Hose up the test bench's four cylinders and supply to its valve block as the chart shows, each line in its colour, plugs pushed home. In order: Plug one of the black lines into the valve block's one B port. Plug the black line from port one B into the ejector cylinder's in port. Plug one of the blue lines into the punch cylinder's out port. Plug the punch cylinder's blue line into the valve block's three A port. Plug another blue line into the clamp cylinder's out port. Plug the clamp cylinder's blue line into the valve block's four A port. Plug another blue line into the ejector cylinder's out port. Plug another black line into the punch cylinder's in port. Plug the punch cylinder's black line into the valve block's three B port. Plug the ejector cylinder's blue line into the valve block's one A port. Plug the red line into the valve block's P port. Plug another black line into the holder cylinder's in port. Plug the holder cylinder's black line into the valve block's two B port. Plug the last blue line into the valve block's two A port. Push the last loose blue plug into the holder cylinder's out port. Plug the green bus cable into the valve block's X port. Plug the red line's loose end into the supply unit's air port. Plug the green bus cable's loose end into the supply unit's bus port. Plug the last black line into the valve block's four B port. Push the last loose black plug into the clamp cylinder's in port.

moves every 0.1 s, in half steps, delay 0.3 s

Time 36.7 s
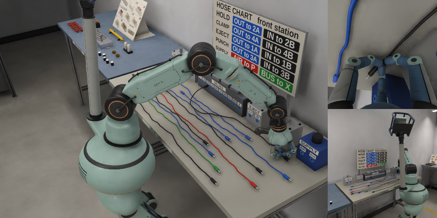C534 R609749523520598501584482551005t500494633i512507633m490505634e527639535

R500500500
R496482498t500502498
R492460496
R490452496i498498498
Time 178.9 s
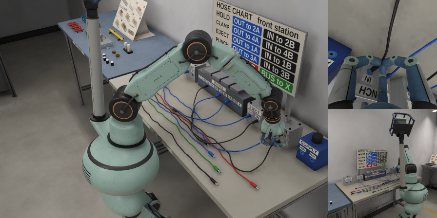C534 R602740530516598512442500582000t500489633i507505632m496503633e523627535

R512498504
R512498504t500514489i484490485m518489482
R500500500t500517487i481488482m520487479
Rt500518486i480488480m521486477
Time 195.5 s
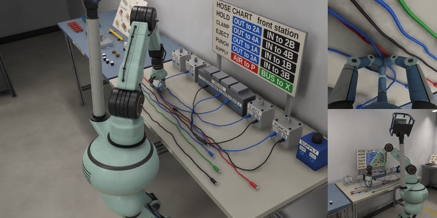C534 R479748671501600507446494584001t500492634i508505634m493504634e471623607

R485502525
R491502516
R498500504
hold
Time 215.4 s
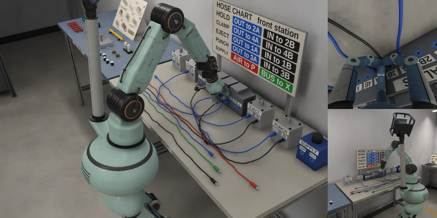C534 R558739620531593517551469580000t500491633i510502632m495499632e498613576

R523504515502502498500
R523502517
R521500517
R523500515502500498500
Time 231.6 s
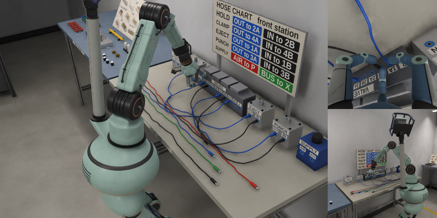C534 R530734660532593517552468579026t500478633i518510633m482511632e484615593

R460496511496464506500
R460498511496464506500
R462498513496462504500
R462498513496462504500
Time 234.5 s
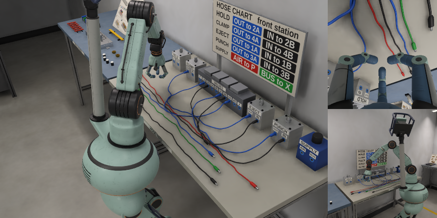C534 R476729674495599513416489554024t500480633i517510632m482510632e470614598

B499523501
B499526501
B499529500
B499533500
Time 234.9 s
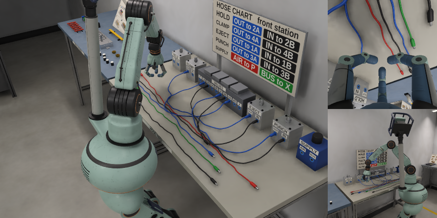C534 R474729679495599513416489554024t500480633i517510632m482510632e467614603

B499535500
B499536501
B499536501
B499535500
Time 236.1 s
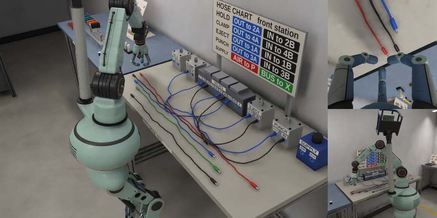C534 R452729715495599513416489553024t500480633i517510632m482510632e446614639

hold
hold
hold
hold
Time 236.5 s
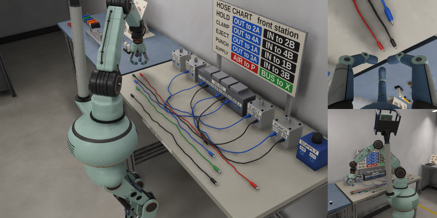C534 R449729720495599513416489553024t500480633i517510632m482510632e443614643

hold
hold
hold
R506520492
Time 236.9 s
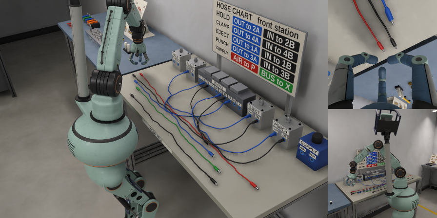C534 R449729720495599513416489553024t500480633i517510632m482510632e443614643

R513544484
R519560481500502500500
R521562481
R515554485
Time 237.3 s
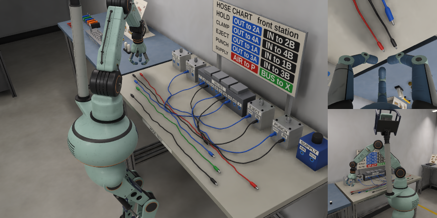C534 R449730719495599513416489553024t500480633i517510632m482510632e443614644

R506542492
R502536496
R502530498
R500518500
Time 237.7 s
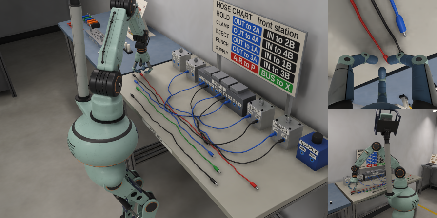C534 R453743715495599513417489554024t500480633i517510632m482510632e446619648

hold
R500500500
hold
hold
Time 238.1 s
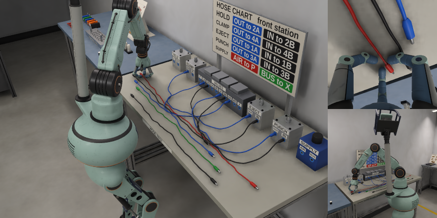C534 R454750715495599513417489554024t500480633i517510632m482510632e447622651

R500504500
R500508500
R500500500
Rt500498501
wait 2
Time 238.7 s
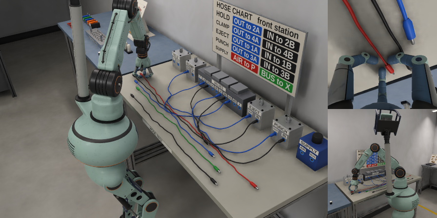C534 R454750715495599513417489554023t500481632i517510632m482510632e448622651

hold
Rt500500501
Rt500504501i496498500m504498500
R500500500502500500500
R498502502t500504500i496497500m504498500
Rt500504500i496497500m504498500
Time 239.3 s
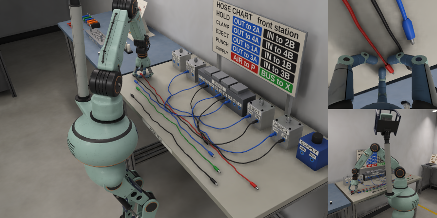C534 R454750715495599513417489554024t500480632i517510632m483510632e447622651

R496502500t500504500i496497500m504498500
R496502498t500504500i496498500m504498500
Rt500504500i496498500m505498500
Rt500504500i495497500m505498500
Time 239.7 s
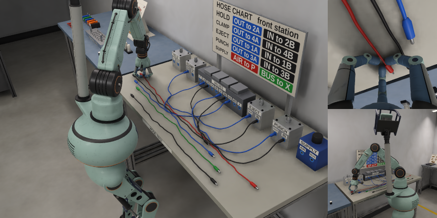C534 R453750715495599514417489554012t500486632i512507632m487507633e447622651

Rt500505500m505498500
Rt500505500i499499499m505498500
Rt500501499m506498499
Rm506498499
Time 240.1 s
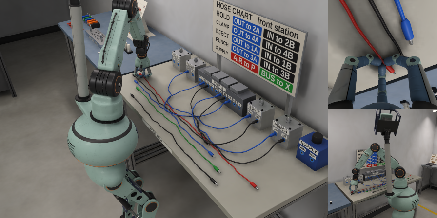C534 R453750715495599514417488554006t500489633i510507634m491504633e447622651

R500500500m506497499
R500482500t500502499i497498498m503500498
R502460500t500504498i494496496m505499496
R504452502
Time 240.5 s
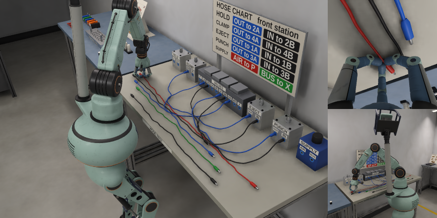C534 R453750715495599514417488554003t500490633i511507634m495502634e447622651

R504456502
R502474502t500503498
Ri495497497m504499497
hold
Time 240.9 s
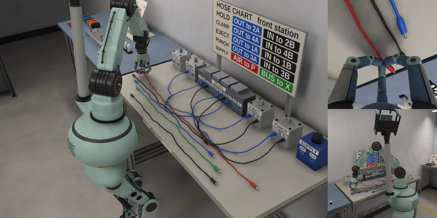C534 R453742715495599514417488554002t500492633i511506634m495502634e446618647

hold
hold
R512492490500510500500i494497496m505499496
R525482483500520500500t500505497i491495494m508497494
R535474473500528500500t500506496i490494493m509496493
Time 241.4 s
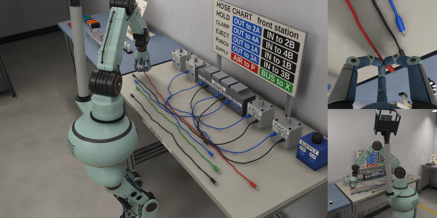C534 R454739715495599514417488554002t500492633i511506634m495502634e446617646

R541472468500534500500
R545474466500536500500
R543478466500536500500
R543480466500536500500
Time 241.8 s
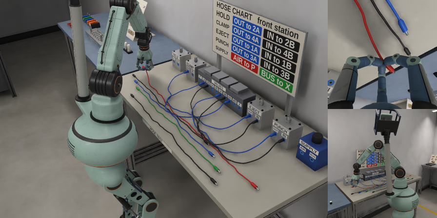C534 R460735711497599515427488567001t500492632i511506634m495502633e447614642

R545480466500538500500
R545484466500536500500
R545488464500536500500t500507496i490494493m510496492
R546492462500538500500t500506496i490495493m509496493
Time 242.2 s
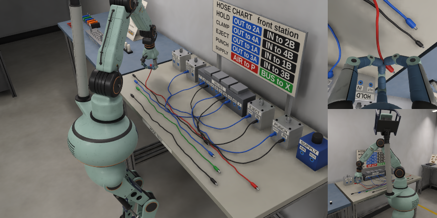C534 R468731704501599516445487583001t500492632i511506633m494501633e449609634

R545494464500536500500
R545498464500536500500m510496493
R545500464500536500500
R544502462500536498500
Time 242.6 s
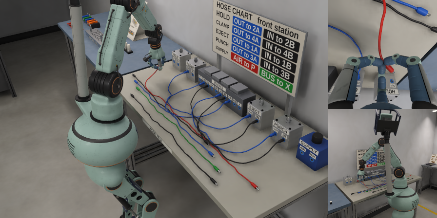C534 R480728695505599515474486596001t500492632i511506633m494501633e451607628

R544506462498536498500
R546510462498536500500
R548512462500536500500
R546514460500536498500
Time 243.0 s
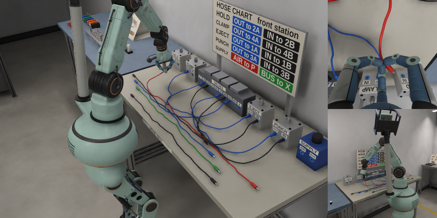C534 R490728687509599514502486599001t500492632i511506633m494501633e453606625

R546514460500538498500
R546512460500536498500
R546512460500536498500
R546514462500536500500
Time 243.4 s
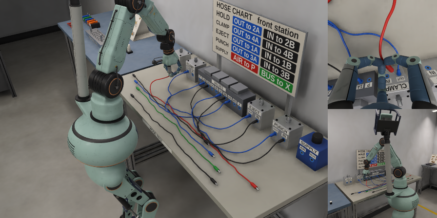C534 R501731678513599511529486595001t500492632i511506633m494502633e457606623

R545516466500534500500
R545518474500528498500
R543518484500518498500
R540520492
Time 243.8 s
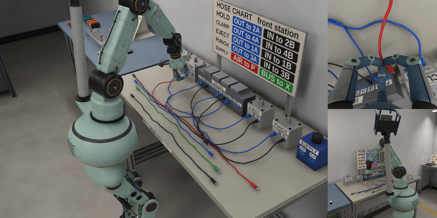C534 R511734670515599507554486583001t500492632i511506633m494502633e462608622

R538518500500502498500
R522512501
R508504500500500500500
hold
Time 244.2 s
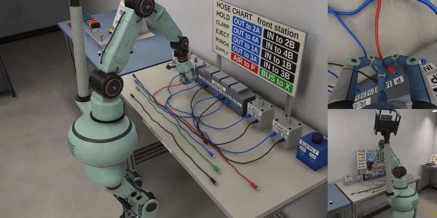C534 R519737666516599506563485576001t500492632i511506633m494502633e467611623

hold
hold
R504500502500496500500
R508500504500492500500
R510500504500490500500
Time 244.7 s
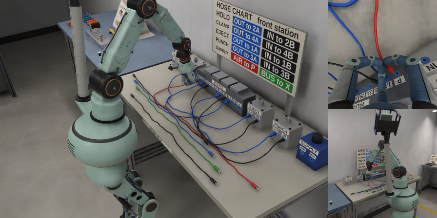C534 R522739667516599506563485576001t500492633i511506633m494502633e469613623

R512500504500492500500
R510502504500496500500
R510504502
R510506500
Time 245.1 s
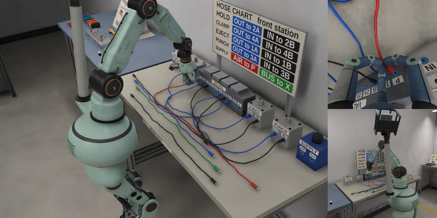C534 R524739667516599506559485579001t500492633i511506633m494502633e470614624

R508504502
R508500504
R508498506
R508498506
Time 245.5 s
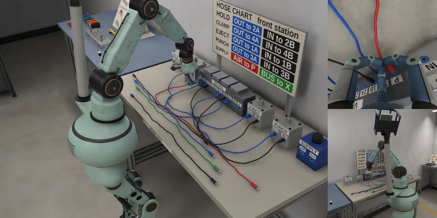C534 R526740668516599507558485580001t500492633i511506633m494502633e472615624

R510498506i489495493m511496492
R512500506t500508494i488494491m512495490
R500500500t500510493i485493489m515494488
Rt500511492i485493488m515494487
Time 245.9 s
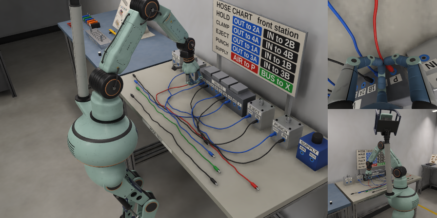C534 R527740669516599507558485580001t500492633i511505633m494501633e473616625

hold
hold
Rt500510493
hold
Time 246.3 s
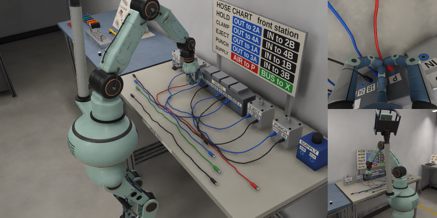C534 R528740669516598507558485580001t500493632i510505633m494501633e473616625

Rt500511492i484491487m516493486
R502500500504500490500t500514488i480489481m521490480
R506500502511500480500t500515487i478488479m522489478
R508500502513498476500t500514488i480489481m521490480
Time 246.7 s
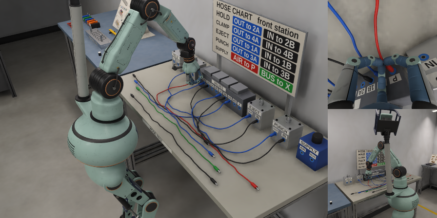C534 R528740669516599507558485580000t500493632i510505633m494501633e473616625

R508500504511500478500
R510500508509500486500t500517486i477488478m524489476
R512500508t500519484i475487475m526488473
R518500509t500521482i473486471m527487469
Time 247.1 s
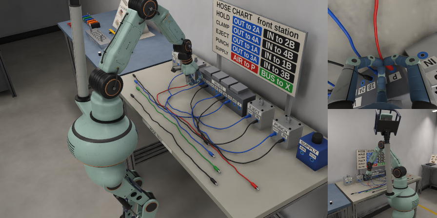C534 R529740669527595513555474579000t500493632i510505633m494501633e471614624

R522500511t500522480i472485468m529486466
R524498513
R524498513
R520500511
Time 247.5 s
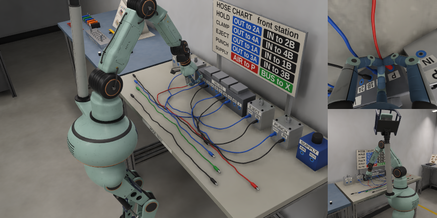C534 R529740670532593516553468578000t500492632i510504633m494500633e470614624

hold
R510500504
R498500500
R492500496
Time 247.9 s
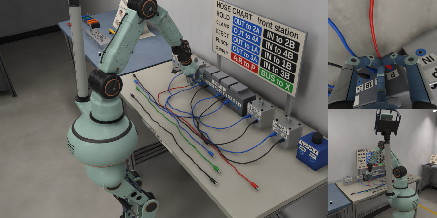C534 R531740671532593516553468578000t500491632i510502632m494499632e471614624

R488500494
R490500494
hold
Rt500522479i471485468
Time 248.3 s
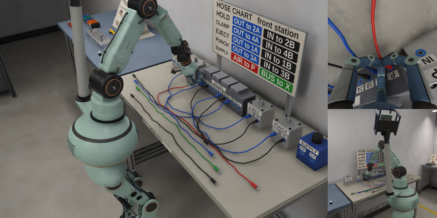C534 R530740670533593516553468578000t500492632i509503632m494500632e470613623

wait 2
R494498496t500516485i477488477m523490476
R494498494t500501495i492497491m506499491
R492498494t500488501i505504499m491508499
R490494494t500486502i508506500m488510501
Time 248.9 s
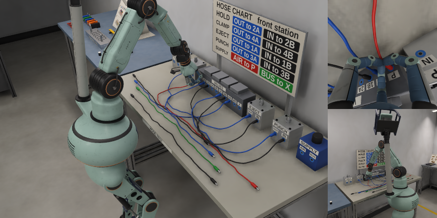C534 R529740670533593516553467578000t500493633i510504633m494500633e470613623

R484474493t500486502i509505501m488508502
R476454495500498500500t500495500i505503501m494504501
R462454506498488502500t500500499
R447468520498476502500
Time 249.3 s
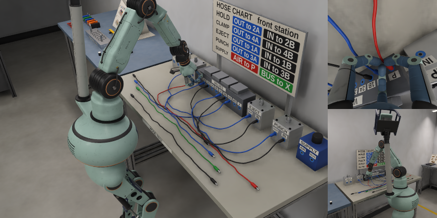C534 R528739669533593516553468578013t500484633i512507631m488506631e469612623

R439484532496468504500
R436494538496464506500
R434500539496462506500
R434500539498462504500
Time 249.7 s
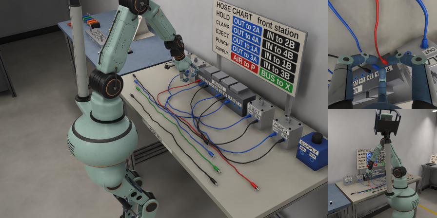C534 R520730670531593518546469583024t500480633i517510633m483510632e461606618

R432500541496462504500
R432500541496462504500
R434500541496464504500
R434500541496464504500
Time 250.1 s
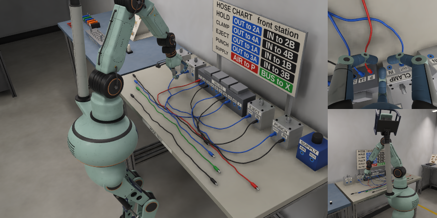C534 R507730678523595522525472593024t500480632i517510633m483510632e457605620

R434500539496464504500
R434500539496464504500
R432498541494462504500
R432500541494462502500
